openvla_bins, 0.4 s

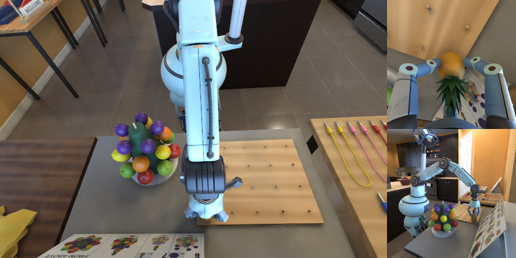R 41 240 564, 8 60 80, -12 80 -59, 48, tips 0 -32 146, 28 17 146, -28 16 146. Base. Camera 1426, -7 -60 -80

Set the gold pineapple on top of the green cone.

112 92 95 129 129 127 59 128 129 127 127 127 128 130 127 127 128 128 128
